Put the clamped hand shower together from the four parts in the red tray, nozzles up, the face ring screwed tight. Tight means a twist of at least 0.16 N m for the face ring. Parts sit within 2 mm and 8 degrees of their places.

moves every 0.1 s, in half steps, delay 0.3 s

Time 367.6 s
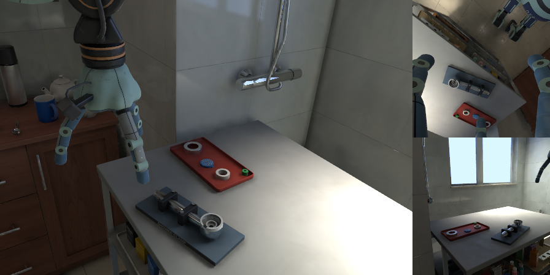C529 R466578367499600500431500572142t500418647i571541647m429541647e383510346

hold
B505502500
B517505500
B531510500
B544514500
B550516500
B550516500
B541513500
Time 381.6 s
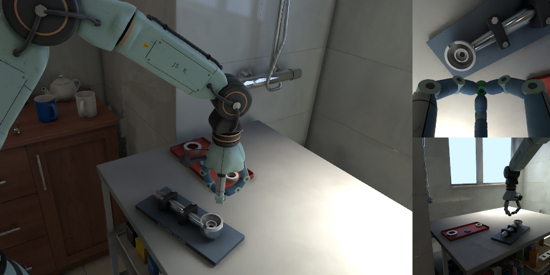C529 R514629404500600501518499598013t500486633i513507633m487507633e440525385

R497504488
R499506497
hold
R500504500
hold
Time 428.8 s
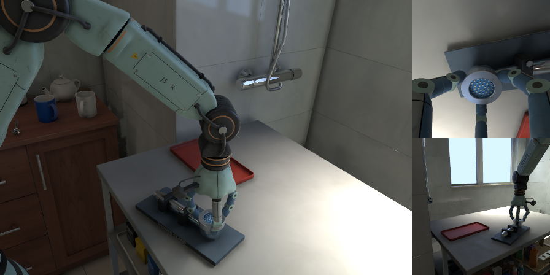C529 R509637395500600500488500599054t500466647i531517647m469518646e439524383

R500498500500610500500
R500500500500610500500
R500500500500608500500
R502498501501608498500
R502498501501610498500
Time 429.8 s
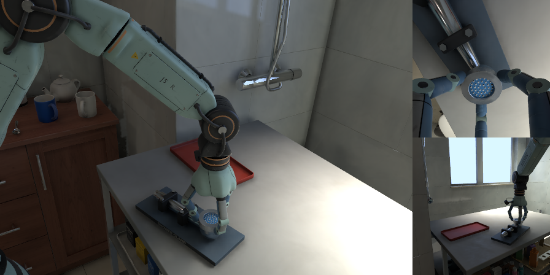C529 R509637395499600500597501476054t500466646i531517646m470518646e439524383

R501500498501608498500
R501498498500610500500
R501500498500608500500
R501500498500610500500i477490491
R501498498500610500500
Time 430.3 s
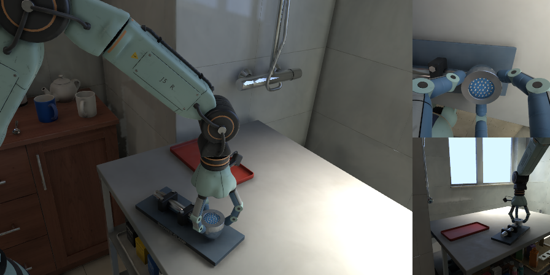C529 R509637395500600500531500405054t500466646i531517647m470517646e439524383

R501500498500608500500
R498500499501608498500
R498498499501610498500
R500498500500584500500
R500500500500540500500
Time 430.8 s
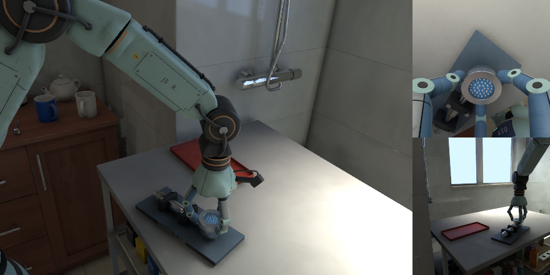C529 R509637395500600500435500424054t500466646i530517646m469517646e440524383

R498498499500510500500
hold
hold
Rt500508498i488495497m511494497
Rt500499500i499500500m501500500
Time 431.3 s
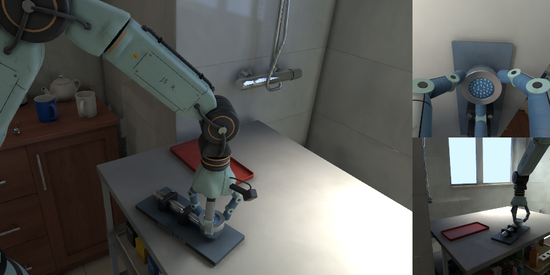C529 R509637395500600500407500463054t500466646i530517646m469517646e439524383

Rt500498500i502501500m498501500
R500500500t500496500i503502500m497502500
Rt500495500i504503500m496503500
hold
Rt500498500m498501500
hold
R500500500500474500500
R500500500500428500500
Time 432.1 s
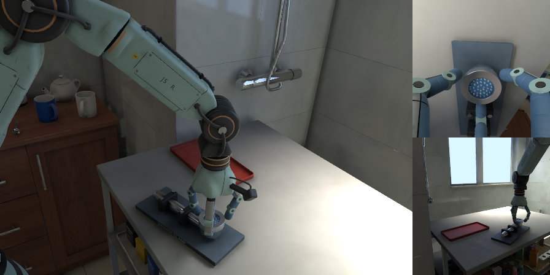C529 R509637395500600500407500463066t500459647i535520647m465520647e439524383

R500500500500396500500
R500500500500384500500
R500500500500382500500
R500500500498384499500
R500500500498384499500
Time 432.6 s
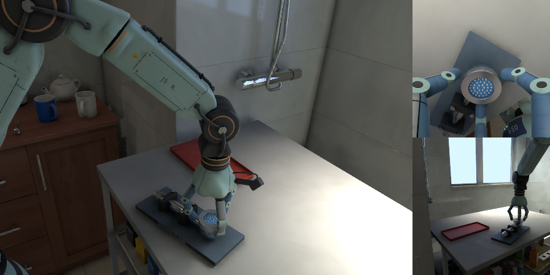C529 R509637395500600500442500418066t500459647i535520647m464520647e439524383

R500500500500382500500
R501500498500382500500
R501500498500384500500
R500500500500382500500
R500500500500382500500
